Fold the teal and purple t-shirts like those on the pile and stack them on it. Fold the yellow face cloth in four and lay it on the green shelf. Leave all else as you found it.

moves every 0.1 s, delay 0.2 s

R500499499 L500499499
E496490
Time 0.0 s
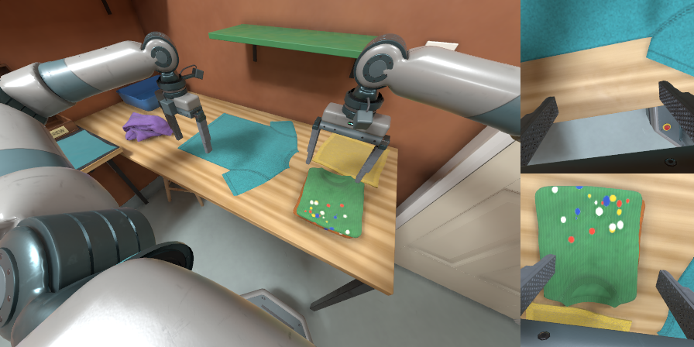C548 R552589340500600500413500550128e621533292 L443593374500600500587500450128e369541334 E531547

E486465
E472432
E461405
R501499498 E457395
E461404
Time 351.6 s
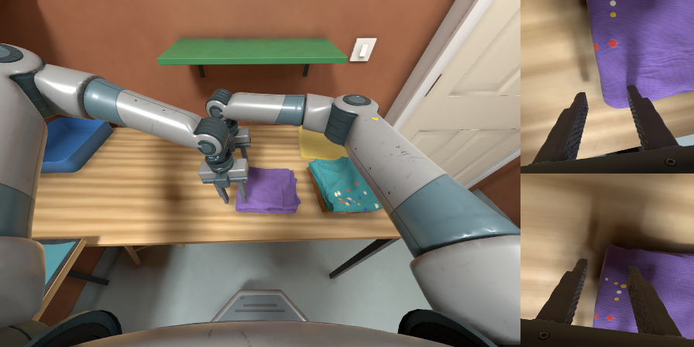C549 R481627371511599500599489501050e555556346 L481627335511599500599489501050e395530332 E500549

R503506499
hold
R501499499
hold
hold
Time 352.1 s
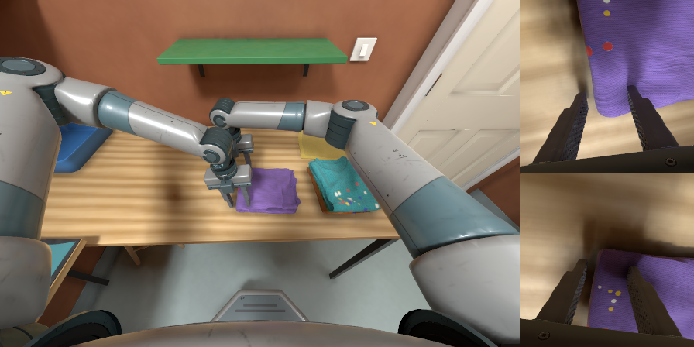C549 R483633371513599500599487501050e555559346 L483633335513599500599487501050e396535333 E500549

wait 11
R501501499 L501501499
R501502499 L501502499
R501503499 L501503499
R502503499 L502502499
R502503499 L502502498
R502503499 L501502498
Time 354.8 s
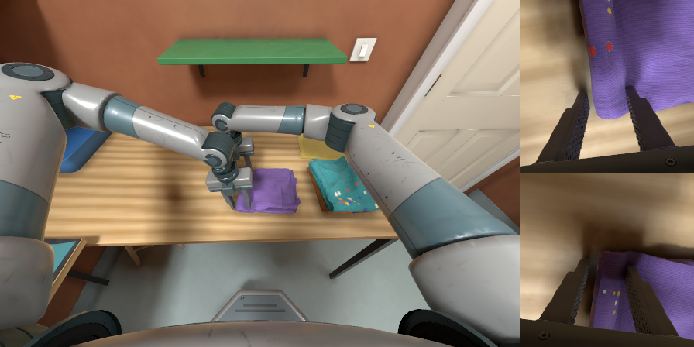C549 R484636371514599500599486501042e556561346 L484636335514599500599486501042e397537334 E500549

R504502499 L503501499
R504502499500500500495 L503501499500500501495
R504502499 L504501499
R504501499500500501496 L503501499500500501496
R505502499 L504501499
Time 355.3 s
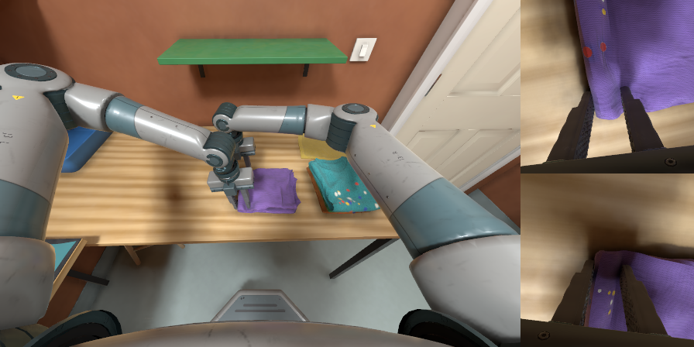C549 R485636371514599500599486501033e557561346 L485636335514599500599486501034e397537335 E500549

R504502499500500501496 L503502499500500500495
R505502499500500500500 L504502499
R504502499500500500496 L503501499500500500496
R505502499 L504501499
R505502499500500500495 L504502499500500501495
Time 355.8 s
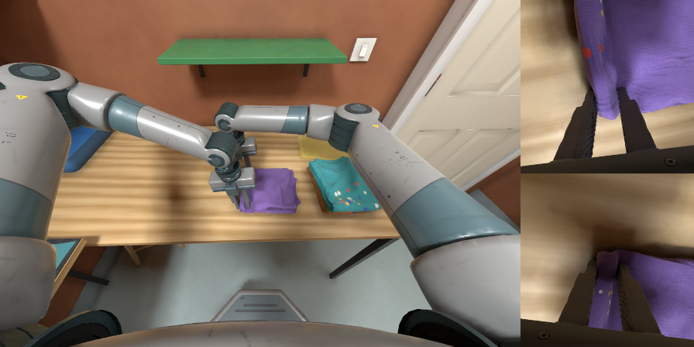C549 R486636371514599500599486501022e558561346 L487636335514599500599486501022e398537335 E500549

R505501499 L504502499
R505502499500500500495 L503501499500500501495
L503501500
R504502499500500500493 L504502500500500500493
R506502499500500500493 L505501499500500500493
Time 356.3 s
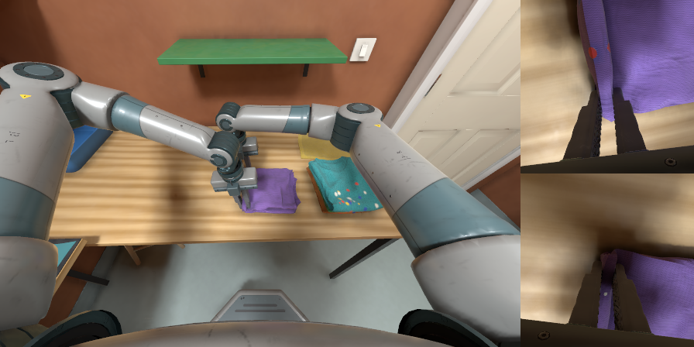C549 R487636371514599501599486501014e559560346 L488635335514599500599486501014e400537336 E500549

R507502500 L506501499500500500495
L505501499500500500495
hold
hold
L501502499
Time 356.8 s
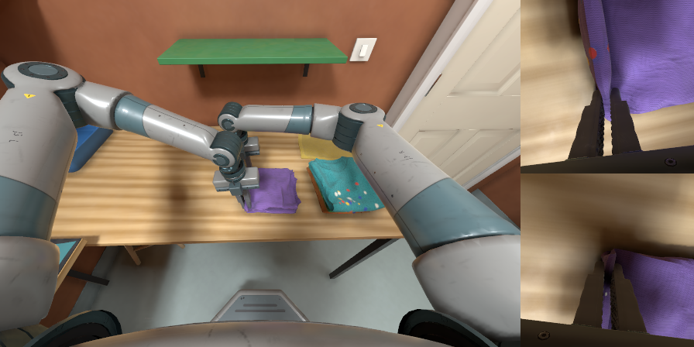C549 R489635371514599501599486501009e561560346 L489635335514599500599486501008e401537336 E500549

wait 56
R503494499500500501500 L502495499500500502500
R504487499500500503500 L502488499499500503500
R505480499500500504500 L503481499499500504500
R504476499500500505500 L504477499500500505500
R503474499500500504500 L504474499500500505500
R504474499500500504500 L504474499500500505500
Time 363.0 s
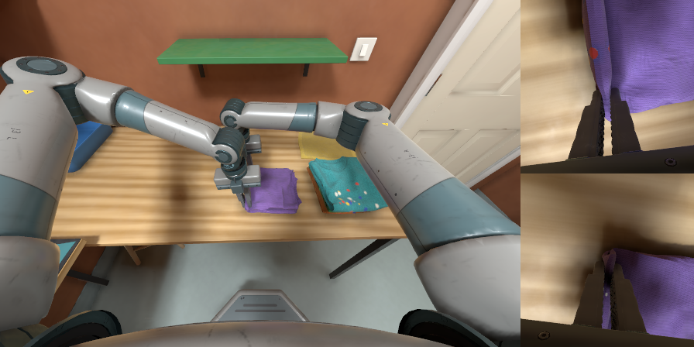C549 R490632371511599500599489501008e564559346 L490632335512599499599488501008e403535336 E500549

R505473499500500504500 L505473499500500504500
R506473499 L506473499500500503500
R508471499500500503500 L508472499500500503500e512479499
R508471499500500503500 L508471498500500503500e513478498
R510470499500500503500 L510470498500500503500
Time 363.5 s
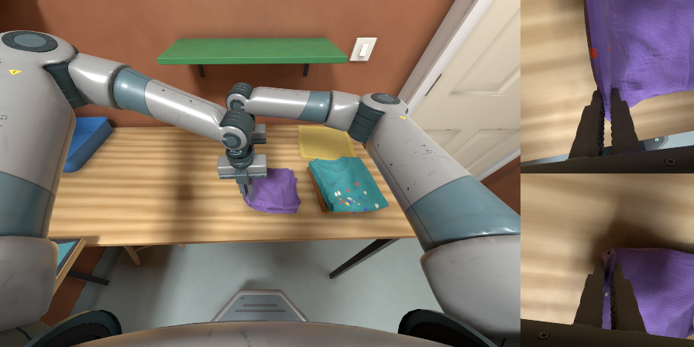C549 R491621371505600500600495501008e569554346 L492621335505600500600495501008e408526337 E500549

R511469498499500503500 L510469498500500503500
R511468498 L511469499500500503500
R511468498500500502500e511481498 L511468499
R511467498 L513468498500500502500
R511466498 L514467498
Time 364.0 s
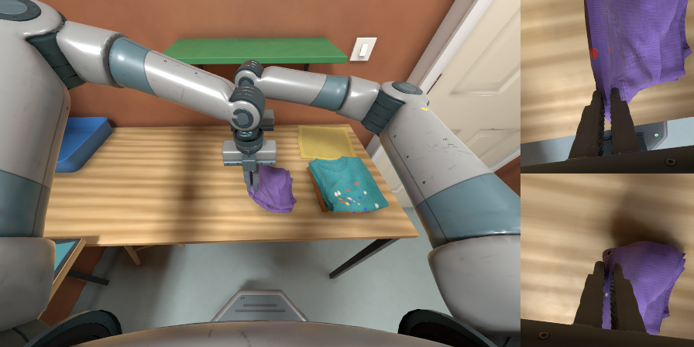C549 R495608371501600500600499501008e576548346 L495608335501600500600499501008e414516335 E500549

R512466498 L515466497
R513466497 L515465497
R513465497 L513465497e509481494
R513464496500501500500 L510464497e506480493
R513462496502503500500e510474494 L505462497502503500500e503478490
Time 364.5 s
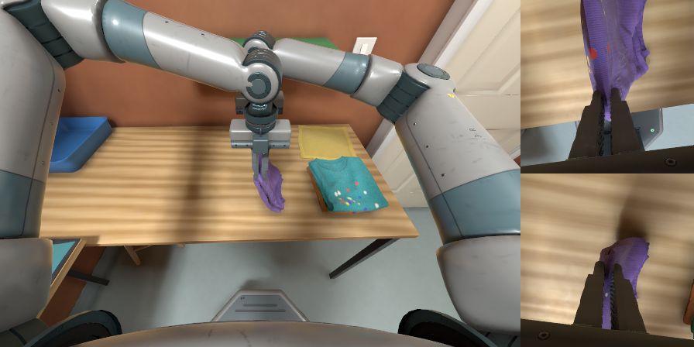C549 R500594370500600500600500501008e580539344 L501594334499600500600501502008e419507334 E500549

R512460495504506500500e511464491 L503460496505506500500
R511459495506508500500e512461489 L501460495507508500500
R511460494507509500500e512467489 L500461495507509501500
R511467495506510501500e511477491 L499468496506510501500
R511475497505511501500 L499475498505511501500
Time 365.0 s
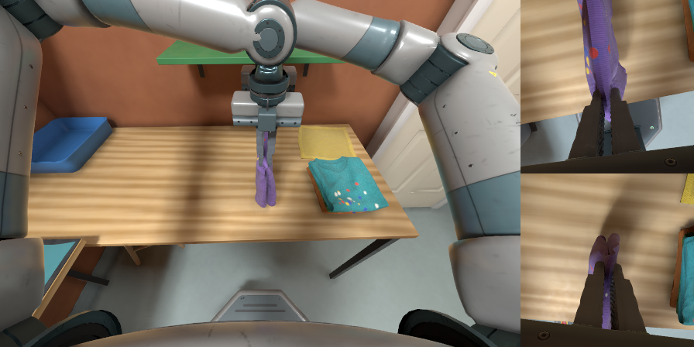C549 R506577369500600504600500496008e586526341 L504577333500600504600501496008e421497329 E500549

R510482499504513501500 L497483501504512502500
R509486499504513502500 L494486502504514502500
R508489498504514502500 L491489503504514502500
R508490498503514502500 L489490504504515502500
R508492498503515502500 L489492504503515502500
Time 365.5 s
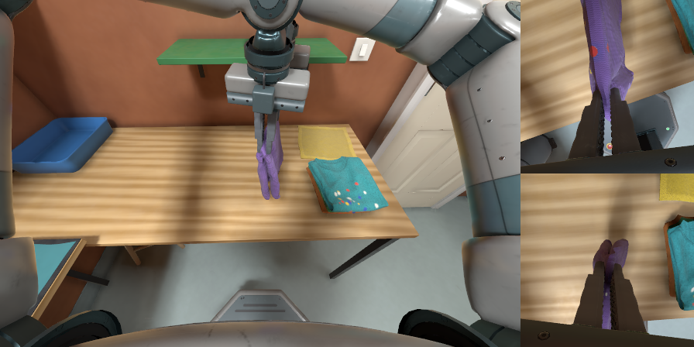C549 R510567368500599512598503479008e590518338 L503567333499599512598504479008e420492325 E500549

R508493498503515502500 L489493505503515502500
R508494498503515502500 L490494506503514503500
R508495498503514502500 L491495506503514503500
R508495498503514503500 L492495506503514503500
R508496498503514503500 L493496507503514503500
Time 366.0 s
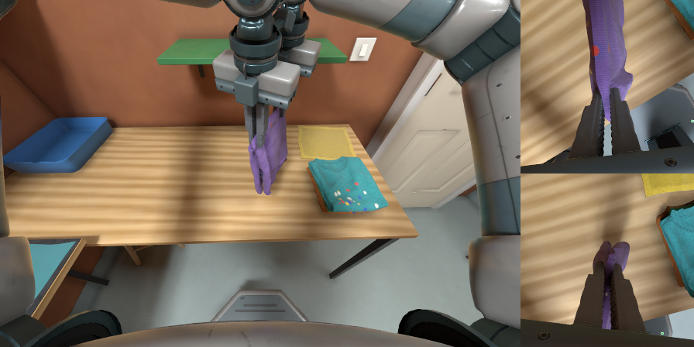C549 R514563368500598517589508456008e595515335 L498563336499598517590508457008e414493324 E500549

R507496498503514503500e508495495 L493496507503515503500
R507497497503514503500 L492497508503514503500
R507497497503514502500 L492498508503514503500
R506498497503514503500 L493498508503514503500
R506498497502514503500 L494498508503514504500
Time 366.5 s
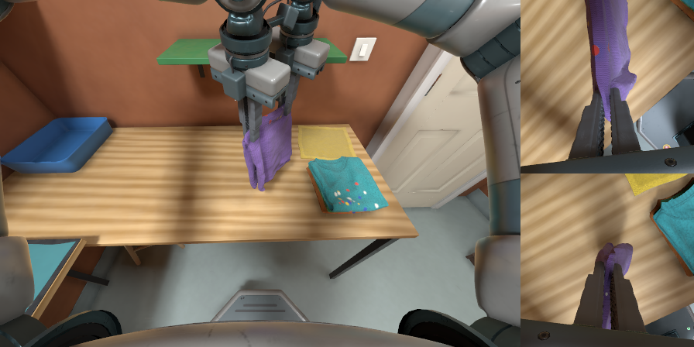C549 R517562367499598522579514440008e599514333 L495562339499598521579514441008e411494324 E500549

R506499496502513504500 L494498509503514504500
R506499496502513504500 L495499509502513504500
R505499495502513504500 L495499509502513504500
R504499495502513504500 L495499508502513504500
R504499495502513504500 L495499508502513504500
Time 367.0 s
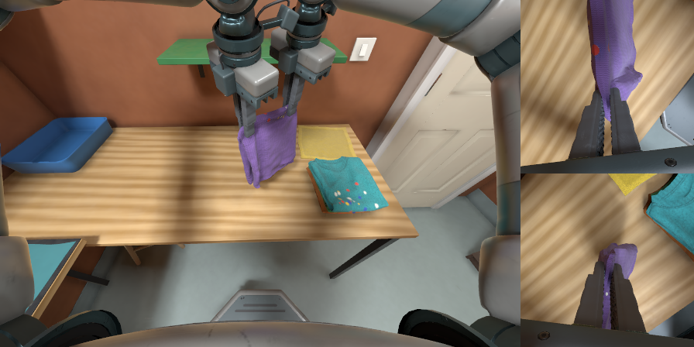C549 R520562366499597525564520426008e602513332 L493562343499597525565520426008e409497325 E500549

R504499495502512504500 L495499508502512504500e497503501
R504499495502512503500 L496499509502512504500e497503501
R504499495501511503500 L496499509502512504500
R503499495501511504500 L497499508502512504500
R502499496501511504500 L497499508502511504500
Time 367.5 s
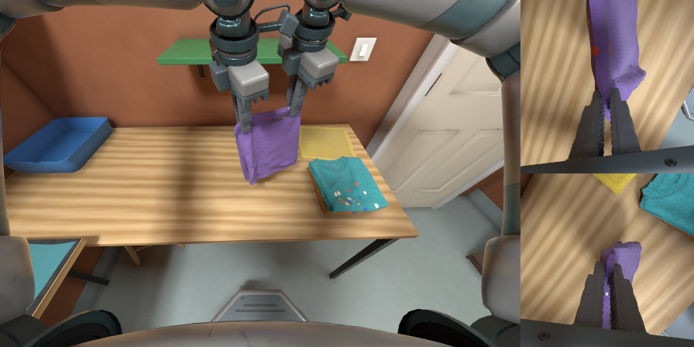C549 R522562365498596528548526416008e605513330 L491562348498596528548525416008e408498325 E500549

R502499496502511504500 L497499508502510504500
R502499495502510504500 L497499508502510504500
R502499495501510504500 L498499508502510504500
R501499495501510504500 L498499508501510504500
R501499495501509504500 L498499507501510504500
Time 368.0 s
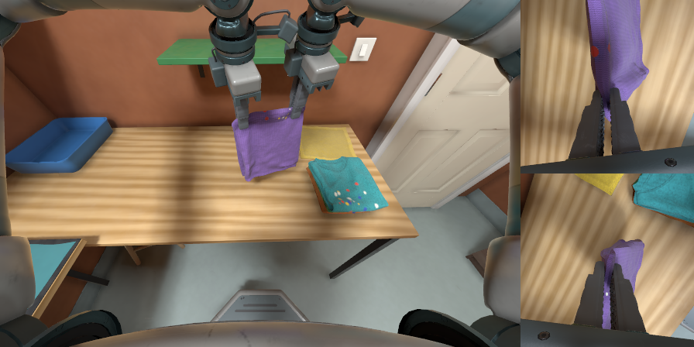C549 R523562363497595531530530410008e608512329 L489562352497595531531530410008e407500326 E500549

R501499496501509503500 L498500507501509504500
R501499496501509503500e503497497 L499499506502509503500
R501499496501508503500 L499499506502508503500
R501499496501507503500 L499499506501507503500
R500499496501505502500 L499499504501505502500
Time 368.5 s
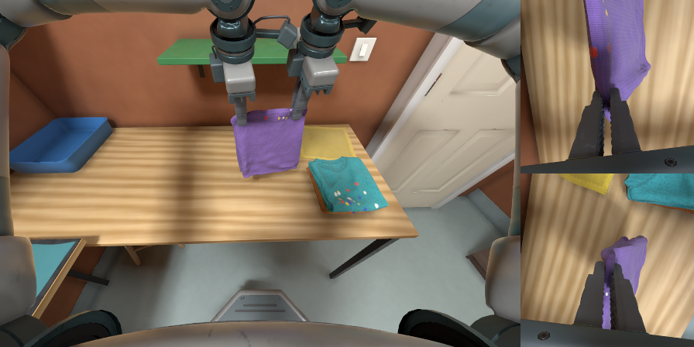C549 R524562362497595532517532407008e609512328 L489562355496594532518533407008e407501327 E500549

R500499498
hold
hold
hold
hold
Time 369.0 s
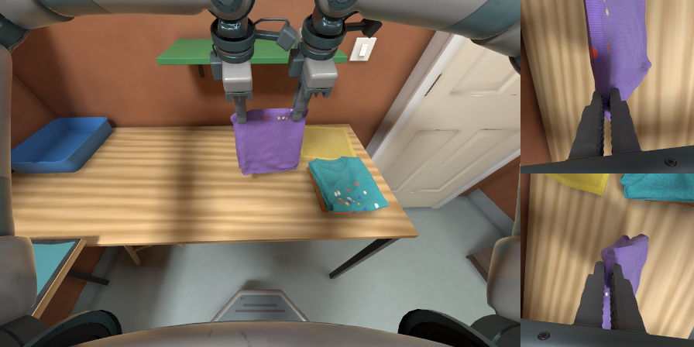C549 R524562361496594534510534406008e610511327 L488562357496594534511534407008e407502327 E500549

hold
hold
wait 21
B499497500
B498490499
B496479499
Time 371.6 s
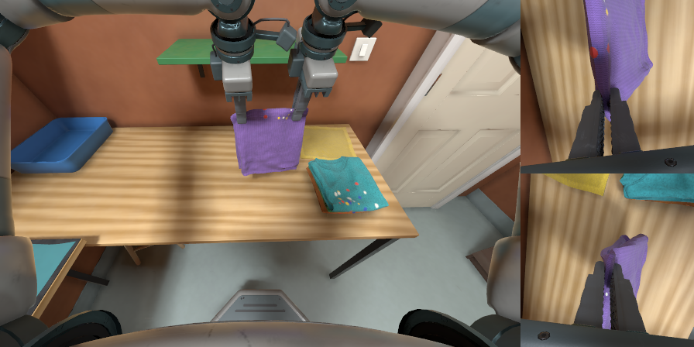C549 R524562361496594534510534406008e610511327 L488562357496594534511534407008e407501327 E500549

B493467499
B491456500
B489448499
L502498498500500501500 B488442499
B487438498
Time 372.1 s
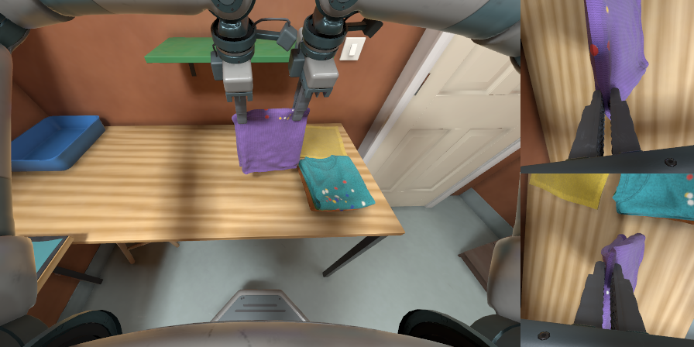C549 R525562361497594534510534406008e611511327 L489562357496594534511534407008e408501327 E500549

B487436499
B486435499
B486437499
B487441498
B489446498
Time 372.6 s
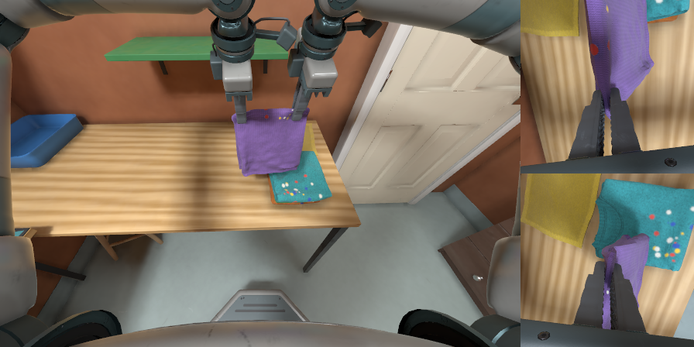C549 R524562361496594534510534406008e610511327 L488562357496594534511534407008e407501327 E500549

B491454499
B492463499
B494474499
B497485500
hold
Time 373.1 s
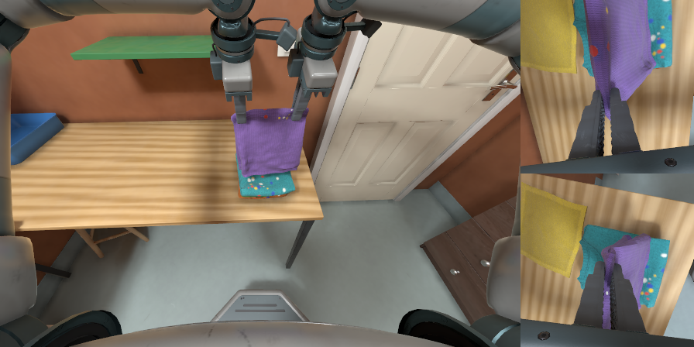C549 R524562361496594534510534406008e608511327 L488562357495594534511534407008e406501327 E500549

L497500500
hold
L501499498500501500500
hold
hold
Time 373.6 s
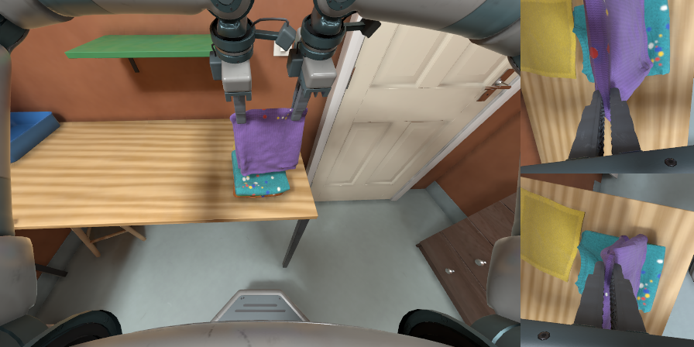C549 R524562361497594534510534406008e610511327 L488562357496594534511534407008e407502327 E500549

hold
hold
hold
hold
hold
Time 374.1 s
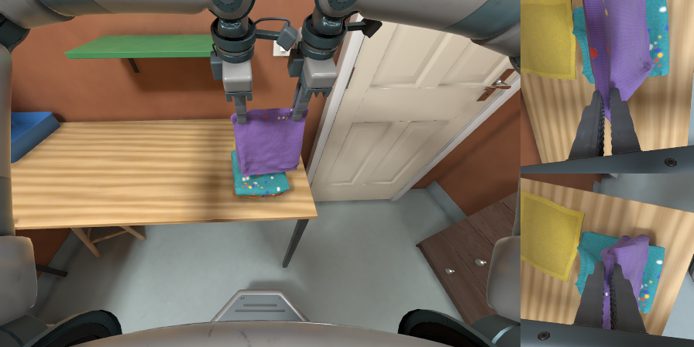C549 R524562361496594534510534406008e610511327 L488562357496594534510534407008e407501327 E500549

hold
hold
hold
hold
hold
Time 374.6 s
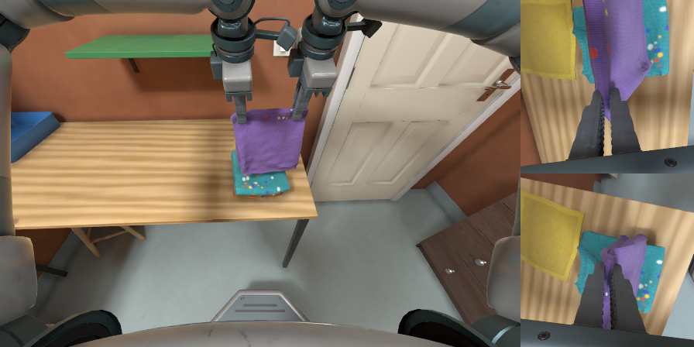C549 R524562361496594534510534406008e610511327 L488562357496594534510534407008e407501327 E500549

hold
hold
hold
hold
R496498506 L496499506
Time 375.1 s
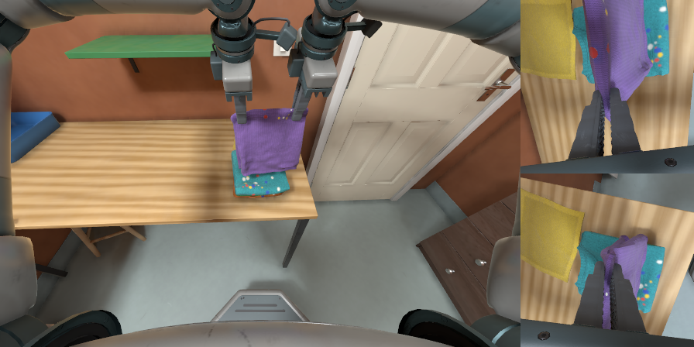C549 R524562361496594534510534406008e610511327 L488562357496594534510534407008e407501327 E500549

R492498514501500500500 L491498514501500500500
R488498522 L487498521
R486498525502499500500 L486498524502500500500
R486498527 L486498526502500500500
R487498529503499500500 L487498528503500500500
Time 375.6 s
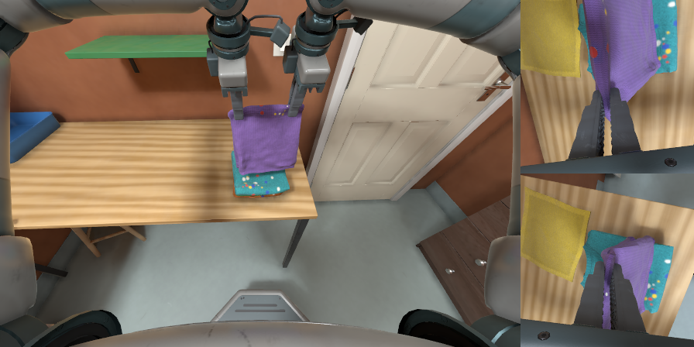C549 R521561367496594534510534407008e607511329 L486561362496594534511534407008e405503327 E500549

R488498532 L488498531
R490498534503499500500 L490499533503499501500
R491499536503500501500 L492499536503499501500e502506504
R493500538504500501500 L494500538504500501500e504506505
R495500540505500501500 L495500540504501500500e505507505
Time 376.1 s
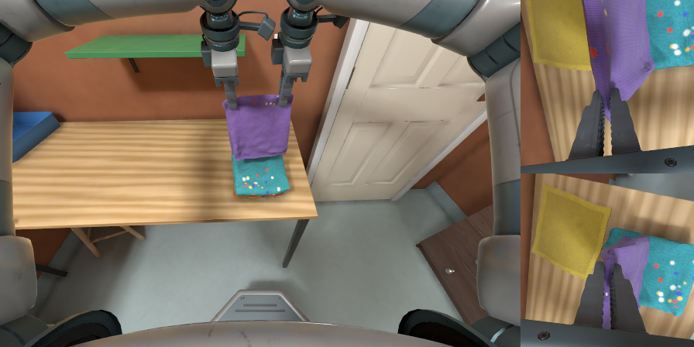C549 R516561382496593537512537408008e599514333 L480561378495593537512537408008e403507328 E500549

R496500542505500501500e486506507 L495501541505501500500
R496501543505500501500e485505507 L495501543505500501500
R495502543505500500500e483507508 L495502543505500501500
R495504543505500500500e482510509 L495503544505500501500
R496507542504500501500e481512510 L496507543
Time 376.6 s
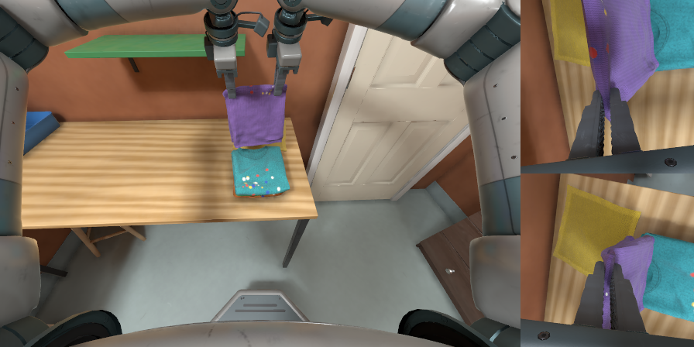C549 R513562399495591542511542410008e594515336 L478562394495591542511542410008e405509329 E500549

R496512540504500501500 L496512540504500500500
R497518535 L496518535
R498525519500500500500 L498525519500501500500
R500527501496501500500 L500527501497501500500
R502522479494501499500 L502522479494500500500
